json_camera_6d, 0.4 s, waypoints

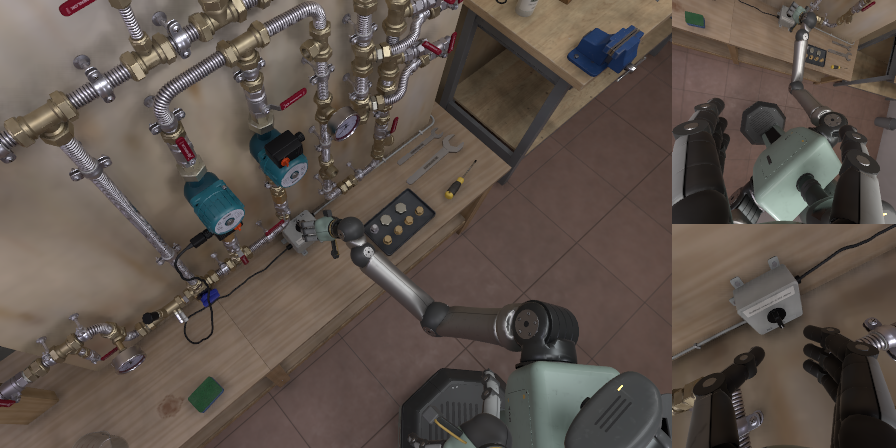R -73 8 1555, -50 -4 87, -84 28 -47, 44, tips 0 -32 145, 23 30 146, 0 30 146, -23 30 146. L 187 294 730, -3 -3 100, 66 -75 0, 126, tips 0 76 145, 23 -74 147, 0 -74 147, -23 -74 147. Camera 2203, -1 -41 -91
{"right": {"position": [-0.073, 0.008, 1.555], "rotation": [0.224, 0.959, 0.171, -0.838, 0.279, -0.469], "gripper": 0.044, "thumb": [0.000, -0.032, 0.145], "index": [0.023, 0.030, 0.146], "middle": [0.000, 0.030, 0.146], "ring": [-0.023, 0.030, 0.146]}, "left": {"position": [0.187, 0.294, 0.730], "rotation": [-0.749, -0.661, -0.044, 0.662, -0.750, 0.003], "gripper": 0.126, "thumb": [0.000, 0.076, 0.145], "index": [0.023, -0.074, 0.147], "middle": [0.000, -0.074, 0.147], "ring": [-0.023, -0.074, 0.147]}}

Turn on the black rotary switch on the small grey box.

{"right": {"position": [-0.101, 0.003, 1.596], "rotation": [0.221, 0.960, 0.175, -0.839, 0.278, -0.468], "gripper": 0.045, "thumb": [0.000, -0.032, 0.144], "index": [0.023, 0.031, 0.146], "middle": [0.000, 0.030, 0.146], "ring": [-0.023, 0.030, 0.147]}, "left": {"position": [0.187, 0.294, 0.729], "rotation": [-0.750, -0.660, -0.045, 0.661, -0.750, 0.002], "gripper": 0.126, "thumb": [0.000, 0.076, 0.145], "index": [0.023, -0.074, 0.147], "middle": [0.000, -0.074, 0.147], "ring": [-0.023, -0.074, 0.147]}}
